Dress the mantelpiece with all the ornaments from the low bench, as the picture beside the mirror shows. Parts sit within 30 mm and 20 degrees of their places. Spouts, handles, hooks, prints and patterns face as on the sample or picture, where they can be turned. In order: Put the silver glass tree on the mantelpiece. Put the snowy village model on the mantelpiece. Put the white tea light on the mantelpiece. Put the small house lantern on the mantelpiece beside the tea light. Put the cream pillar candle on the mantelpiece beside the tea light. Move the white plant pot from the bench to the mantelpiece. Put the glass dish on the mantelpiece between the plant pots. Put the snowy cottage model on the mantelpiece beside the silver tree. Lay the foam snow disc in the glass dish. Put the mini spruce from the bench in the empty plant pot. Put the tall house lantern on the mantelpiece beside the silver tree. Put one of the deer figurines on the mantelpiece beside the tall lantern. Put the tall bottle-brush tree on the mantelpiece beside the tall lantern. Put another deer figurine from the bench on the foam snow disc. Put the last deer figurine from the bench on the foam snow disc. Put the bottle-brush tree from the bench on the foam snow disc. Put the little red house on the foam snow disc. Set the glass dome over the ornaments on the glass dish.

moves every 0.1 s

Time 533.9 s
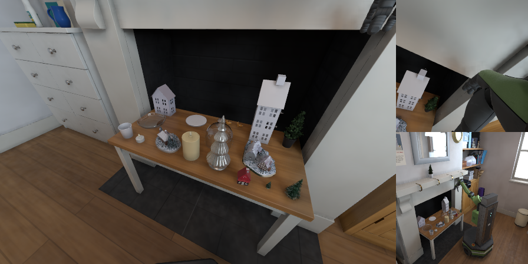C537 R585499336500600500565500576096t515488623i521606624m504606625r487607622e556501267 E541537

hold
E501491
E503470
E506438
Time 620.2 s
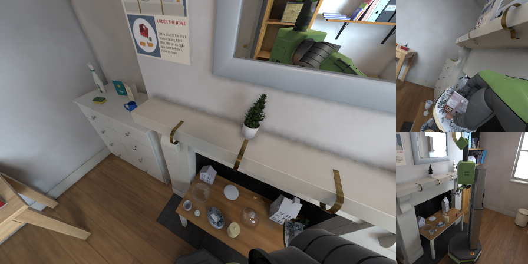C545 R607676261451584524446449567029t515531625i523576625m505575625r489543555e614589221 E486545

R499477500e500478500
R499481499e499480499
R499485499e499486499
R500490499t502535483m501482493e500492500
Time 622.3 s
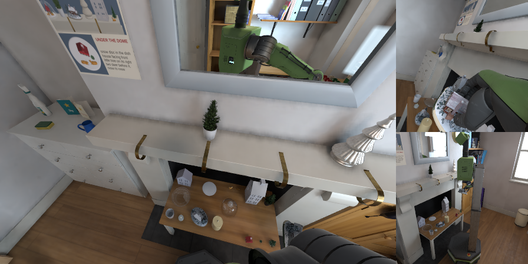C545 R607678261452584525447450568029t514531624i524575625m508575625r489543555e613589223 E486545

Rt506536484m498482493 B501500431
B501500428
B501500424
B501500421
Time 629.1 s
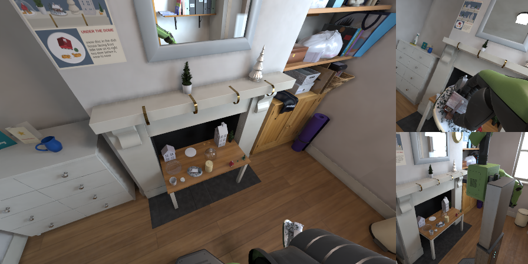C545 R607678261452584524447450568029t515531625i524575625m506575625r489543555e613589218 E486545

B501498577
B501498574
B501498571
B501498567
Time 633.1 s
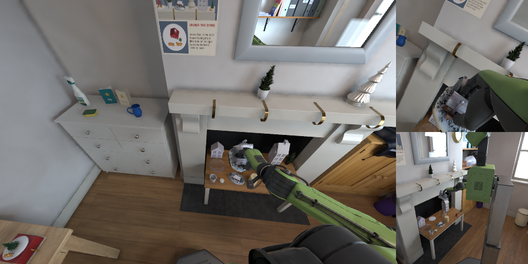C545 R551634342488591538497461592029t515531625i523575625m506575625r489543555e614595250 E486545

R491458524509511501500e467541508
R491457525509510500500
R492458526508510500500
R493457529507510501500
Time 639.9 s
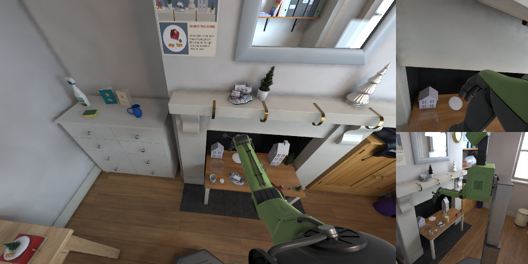C545 R554673393478596516560500580057t515511625i524583626m506583625r490540566e558623291 E486545

hold
hold
hold
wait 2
R501500501
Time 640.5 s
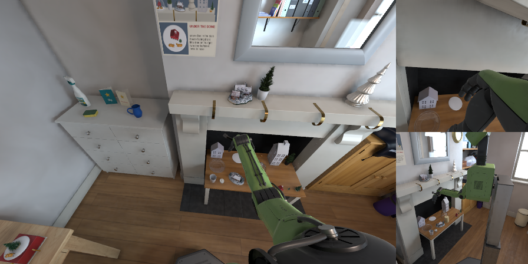C545 R555673393478596516560500580057t515511625i524583626m506583625r490540566e558623291 E486545

hold
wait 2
R499501500
R499503500
R500506500e500506499
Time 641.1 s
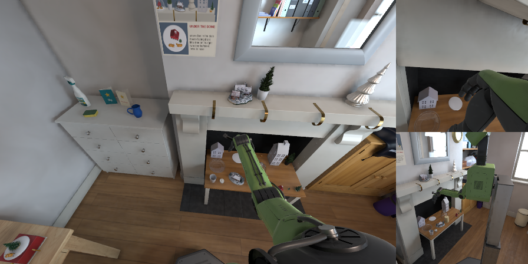C545 R555673393478596516560500580057t515511625i524583626m506583625r490540566e558622292 E486545

R500509500e501512499
R500513500e501515499
R500515500e500516500
R500518500e500518500
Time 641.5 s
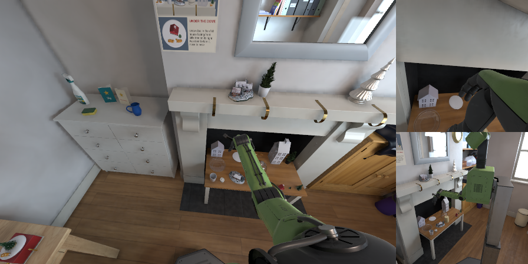C545 R555673393478596516560500580057t515511625i524583626m506583625r490540566e558622291 E486545

R500521500e500520500
R500524500e499521500
R499525500e499521500
R499523500e499521500
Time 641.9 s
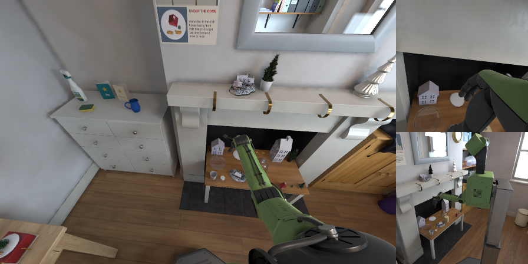C545 R555674393478596516560500580057t515511625i524583626m506583625r490540566e558622292 E486545

R500520500e500521500
R500520500e500521500
R500521500e500521499
R500521500e500521499
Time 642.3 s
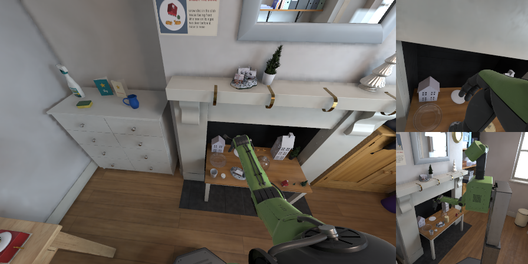C545 R555674393478596516560500580057t515511625i524583626m506583625r490540566e558622292 E486545

R500521500e500521499
R500521500e500521499
R499520500e500521499
R499521500e500521499
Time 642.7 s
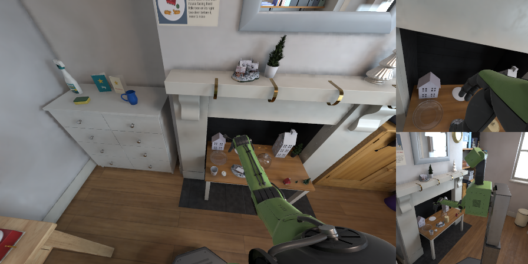C545 R555674393478596516560500580057t515511625i524583626m506583625r490540566e558622292 E486545

R500522500e500521500
R500521500e500521499
R500521500e500521499
R500521500e500521499
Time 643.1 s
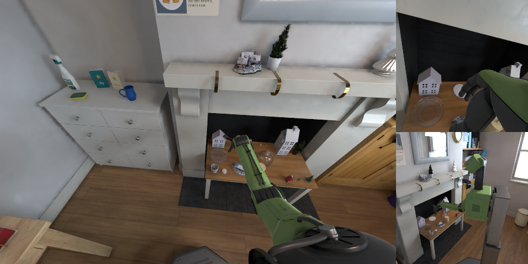C545 R555674393478596516560500580057t515511625i524583626m506583625r490540566e558622292 E486545

R500521500e500521500
R500520500e500521499
R500520500e500521499
R500521500e500521499
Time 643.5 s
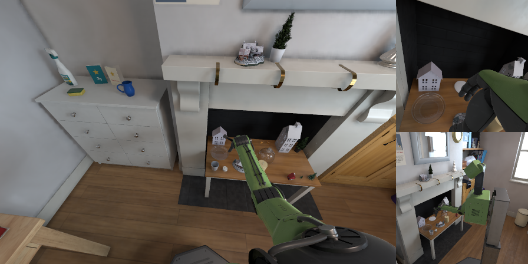C545 R555674393478596516560500580057t515511625i524583626m506583625r490540566e558622292 E486545

R499521500e500521499
R499521500e500521500
R500520500e500521499
R500521500e500521499
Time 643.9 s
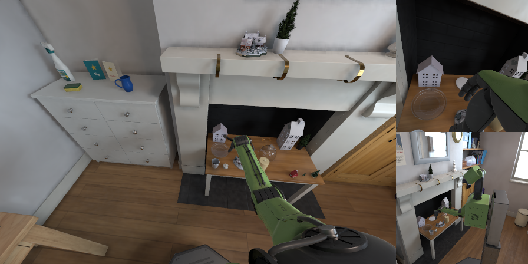C545 R555674393478596516560500580057t515511625i524583626m506583625r490540566e558622292 E486545

R500522500e500521499
R500522500e500521500
R500521500e500521500
R500520500e500521499
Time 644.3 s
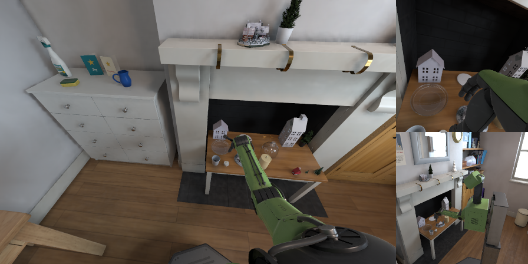C545 R555675393478596516560500580057t515511625i524583626m506583625r490540566e558622292 E486545

R500520500e500521499
R500521500e500521499
R499521500e500521499
R499520500e500521499
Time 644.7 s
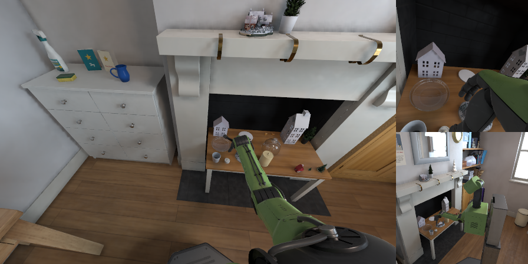C545 R555674393478596516560500580057t515511625i524583626m506583625r490540566e558622292 E486545

R500521500e500521499
R500521500e500521499
R500521500e500521499
R500520500e500521499
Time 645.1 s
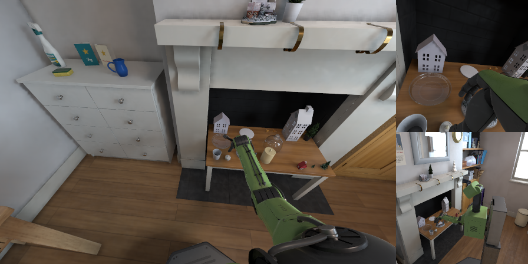C545 R555674393478596516560500580057t515511625i524583626m506583625r490540566e558622292 E486545

R500518500e501521499
R500515500e501521499
R500512500e501517499
R500510500e500511499
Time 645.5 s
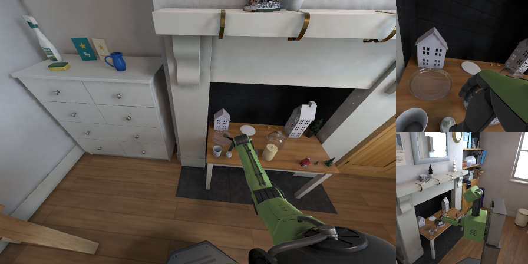C545 R555673393478596516560500580057t515511625i524583626m506583625r490540566e558622291 E486545

R500506500e500506500
hold
hold
hold
hold
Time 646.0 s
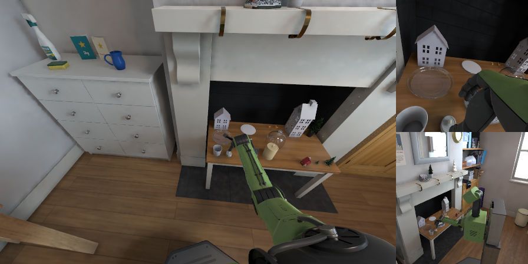C545 R555673393478596516560500580057t515511625i524583626m506583625r490540566e558622291 E486545

R500503500
R500509500e500508499
R500515500e500517499
R500519500e501521499
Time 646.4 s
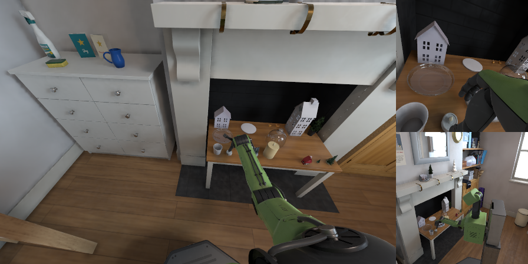C545 R555673393478596516560500580057t515511625i524583626m506583625r490540566e558621291 E486545

R500516500e500517499
R500508500e500509499
hold
R500500500
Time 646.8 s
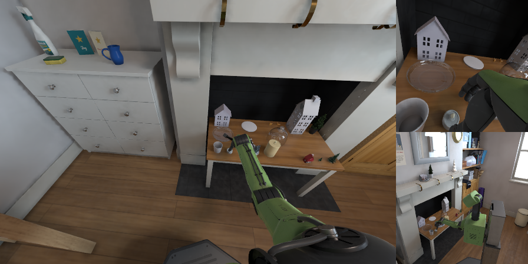C545 R555672393478596516560500580057t515511625i524583626m506583625r490540566e558623291 E486545

hold
hold
R498511500500499500500
R497522501501497500500
R497524501
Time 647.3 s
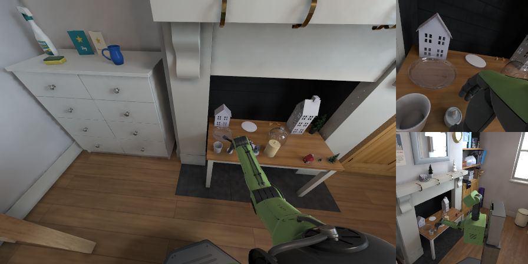C545 R554677394478596516558500581057t515511625i524583626m506583625r490540566e557623292 E486545

R498519502500498500500
R498514501
R499510501500499500500
R500505500
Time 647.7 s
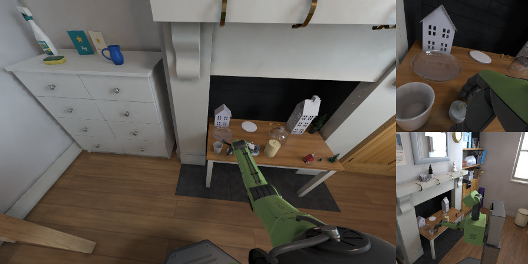C545 R553684394477596516556500583057t515511625i524583626m506583625r490540566e555622294 E486545

R500501500
hold
Rt500505500i500496500m500496500
Rt500506500i500495500m500495500
Ri500495500m500495500
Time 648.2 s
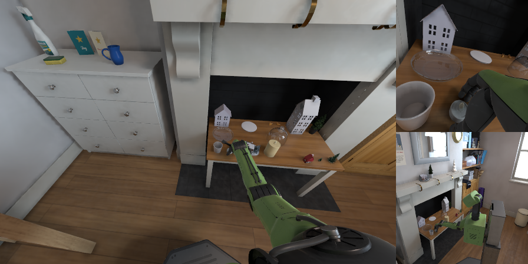C545 R553684394477596516556500583051t515514625i524580626m506580625r490540566e555622294 E486545

Rt500505500i500495500m500495500
Ri500495500m500495500
Rt500504500i500495500m500495500
Rt500504500i500494500m500495500
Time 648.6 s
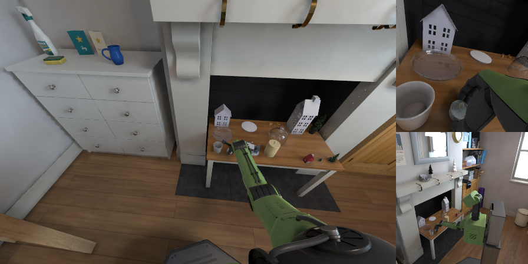C545 R553684394477596516556500583040t515519625i524574626m506574625r490540566e555622294 E486545

Rt500505500i500494500m500495500
Rt500505500i500494500m500495500
Rt500501500i500499500m500495500
Rt500503499i500498499m500499499
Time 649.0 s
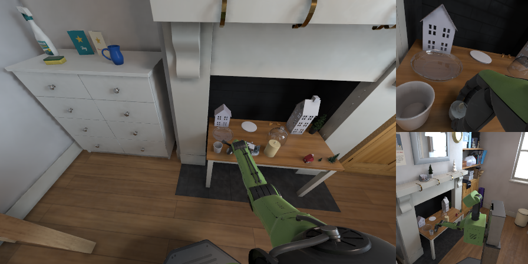C545 R553684394477596516556500583033t515521625i524569626m506569626r490540566e555622294 E486545

Rt501510498i499495499m500497499r500500499
Rt501515497i499493499m500495498r500500497
Rt501512498i499494499m500496499
Rr500500497
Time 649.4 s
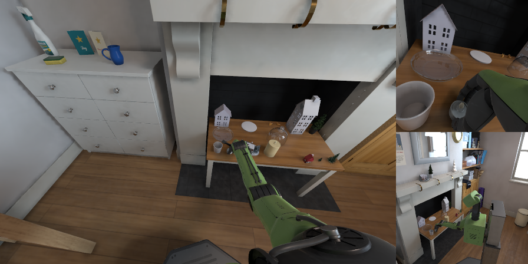C545 R553684394477596516556500583031t515523625i524569626m507569625r490540563e555622294 E486545

Rr500500497
Rm500495498
Rr500500497
hold
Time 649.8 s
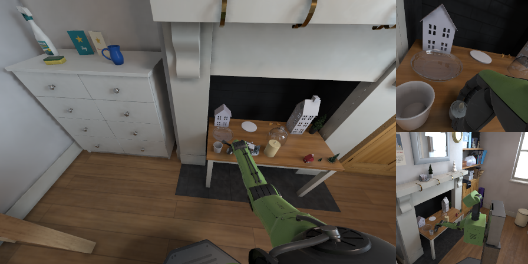C545 R553684394477596516556500583031t515523625i524569626m507569625r490540559e555622294 E486545

Rr500501497
R499497500
R499494500
R500491499500501500500r500501499
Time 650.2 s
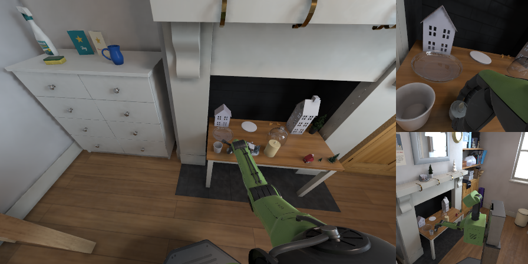C545 R553683394477596516556500583031t515523625i524569626m507569625r490541557e555622293 E486545

R500489500
R500487500500501500500
R500486500500501500500r500501499
R500491500500501500500
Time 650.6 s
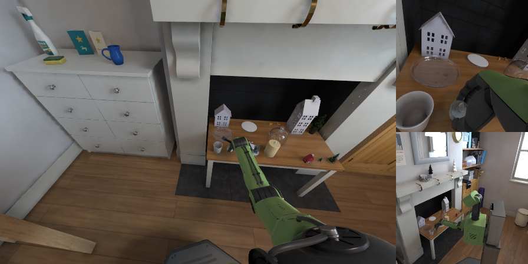C545 R553677394478596516558500582031t515523625i524569626m507569625r490543556e556622292 E486545

R500497500
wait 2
R500499500
R500496500e500496500
R500491500e500491500
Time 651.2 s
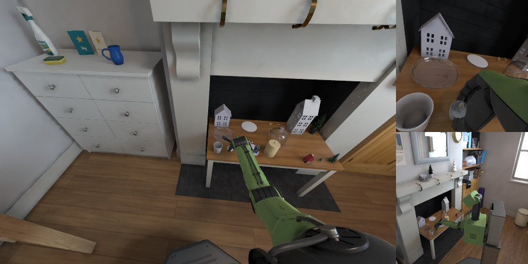C545 R553677394478596516558500581031t515523625i524569626m507569625r490543556e556622292 E486545

R500486500e500486500
R500482500e500482500
R500478500e500480500
R500475500e501480499
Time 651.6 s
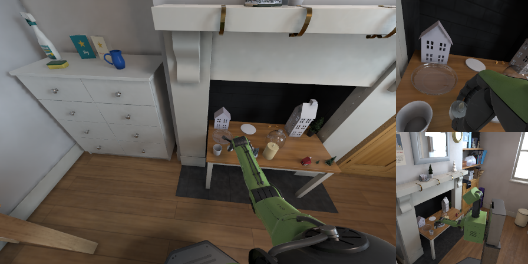C545 R553676394478596516558500581031t515523625i524569626m507569625r490543556e556622292 E486545

R500476499e501480499
R500478500e500479500
R500480500e500479500
R500480500e500479500
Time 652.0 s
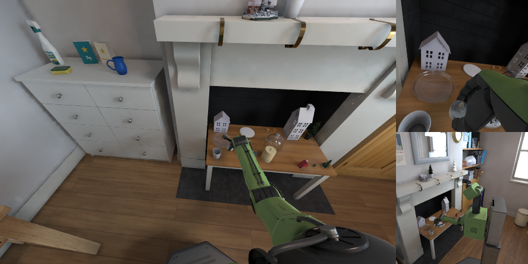C545 R553675394478596516558500581031t515523625i524569626m507569625r490543556e557622292 E486545

R500479500e500479500
R500478500e500479500
R500478500e500479500
R500478500e500479500
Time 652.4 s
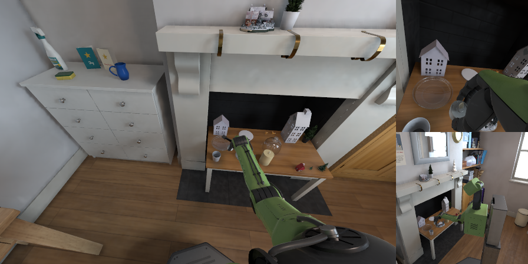C545 R553675394478596516558500581031t515523625i524569626m507569625r490543556e557622292 E486545

R500479500e500479500
R500479500e500479500
R500479500e500479500
R500480500e500480500
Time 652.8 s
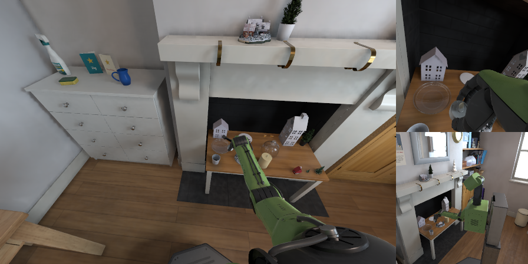C545 R553675394478596516558500581031t515523625i524569626m507569625r490543556e557622292 E486545

R500480500e500480500
R500479500e500480500
R500479500e500480500
R500480499e500480500
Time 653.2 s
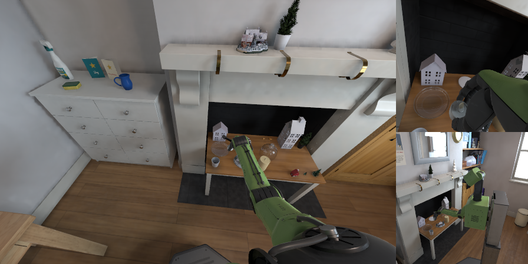C545 R553675394478596516558500581031t515523625i524569626m507569625r490543556e557622292 E486545

R500480500m499496499e500479500
R500478500e500479500
R500478500e500479500
R500479500e500479500
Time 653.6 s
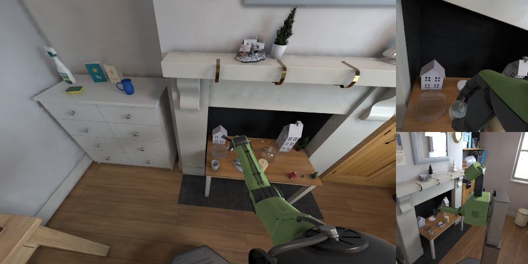C545 R553675394478596516558500581031t515523625i524569626m506569625r490543556e557622292 E486545

R500481500e500479500
R500483500e499479500
R500487500e499482500
R500492500e499489500
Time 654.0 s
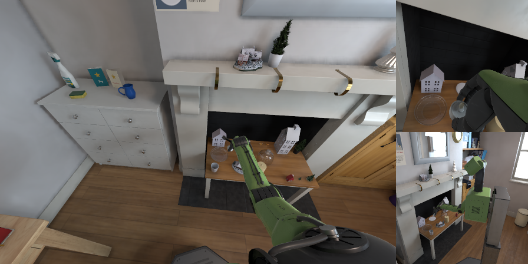C545 R553677394478596516558500581031t515523625i524569626m506569625r490543556e556622292 E486545

Re500496500
hold
R499499500
hold
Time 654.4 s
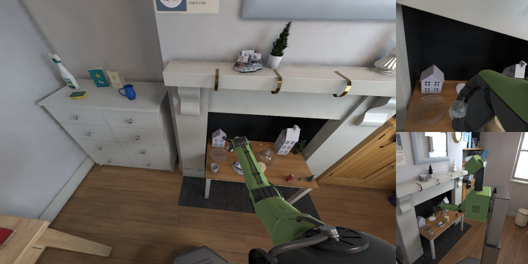C545 R553677394478596516558500581031t515523625i524569626m506569625r490543556e556622292 E486545

hold
R500499500
B508500496
B522500491
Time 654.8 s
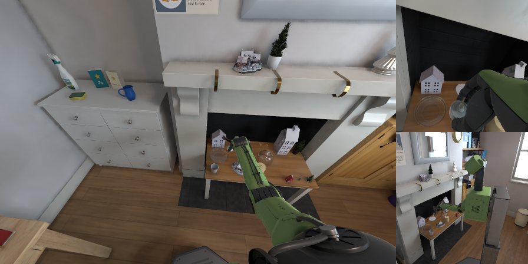C544 R553677395477596517558500581031t515523625i524569626m506569625r490543556e556622293 E486545

B534500486
B534500485
B523500489
hold
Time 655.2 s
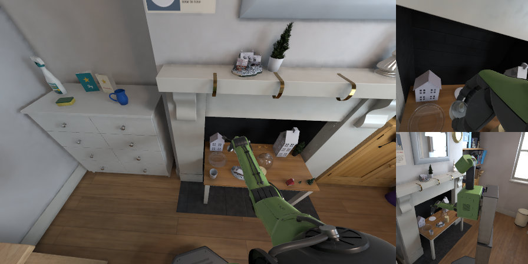C545 R553678393478596516558500581031t515523625i524569626m506569625r490543556e557622290 E486545

hold
hold
hold
hold
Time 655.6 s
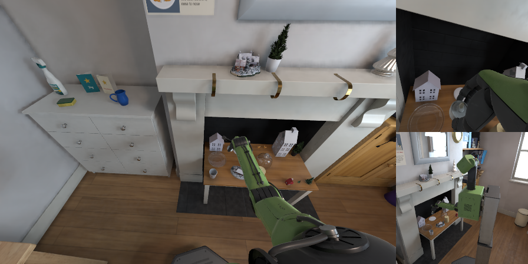C545 R553677394478596516558500581031t515523625i524569626m506569625r490543556e556622292 E486545

hold
hold
R495490497501499500500
R489481495502498499500
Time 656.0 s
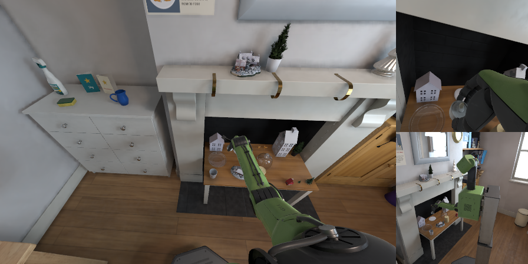C545 R552674394478596517557499582031t515523625i524569626m506569625r490543556e556623292 E486545

R483470491502496499500
R479461486503496499500
R476456482504495500500t500512497i499493498
R475455482504495500500t500513497
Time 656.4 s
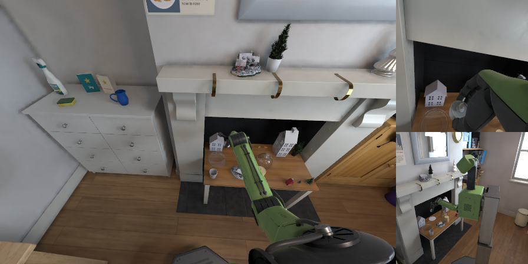C545 R543657387477595521552494585031t514523624i523569626m506569625r490543556e558626285 E486545

R475455483503495500500t501515497i499492498m500495499
R475455484503494500500
R474454483503494500500m500494498
R475453483504494500500
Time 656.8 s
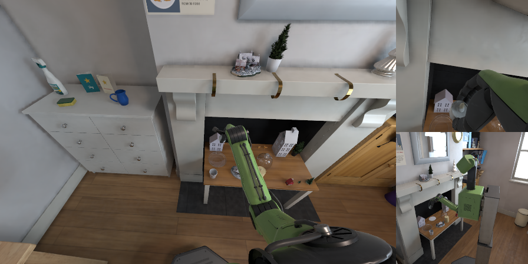C545 R533637380476594524544489589030t514524625i524569625m506569625r490543556e555628283 E486545

R476453484504494500500
R475454485504494500500
R476453487504493501500
R476453488504493501500
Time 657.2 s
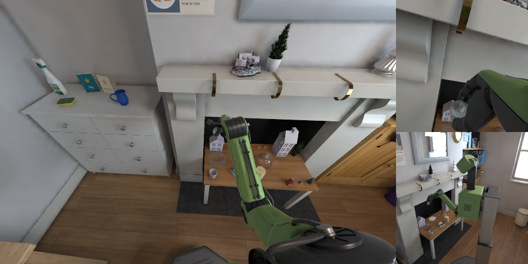C545 R523616373473592528536483592030t514524625i524569625m506569625r490543556e549627287 E486545

R477452489504493500500
R477451491504493500500
R477450494505492501500
R477450497505492500500
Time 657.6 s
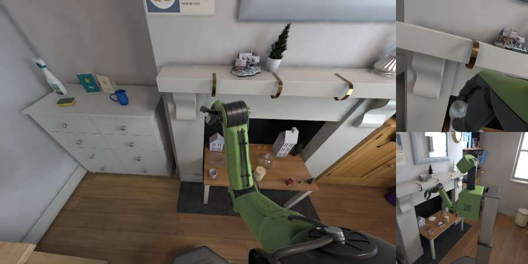C545 R513594370469590531525476594030t514524625i524569625m506569625r490543556e539622296 E486545

R478450500504492500500
R478450502504493500500
R479451506504493500500
R479452510503493500500
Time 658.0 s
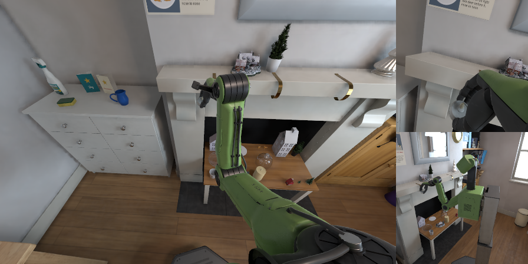C545 R504572372466588533515471594030t514524625i524569625m506569625r490543556e527608309 E486545

R479455518500494499500
R479459526497495499500
R482468532495497498500
R485477536493498498500
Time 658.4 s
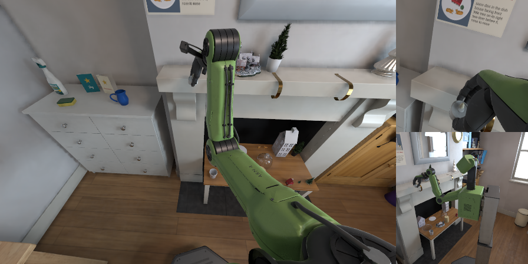C545 R495556383467591525508476597030t514524625i524569625m506569625r490543556e520588320 E486545

R489486536492500498500
R491492535492500498500
R493496533493501498500
R494498532493501499500t503515496i499491498
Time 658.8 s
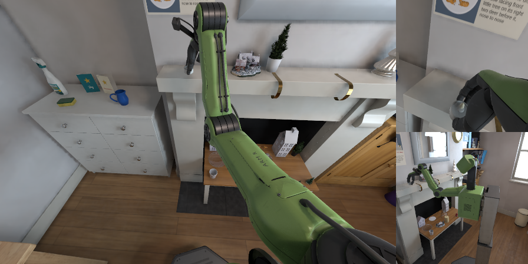C545 R491553398470595513507488599030t514524625i524569625m506569625r490543556e518571326 E486545

R496499530494502499500
R497499528494501499500
R498501524495501499500
R498504520496501500500
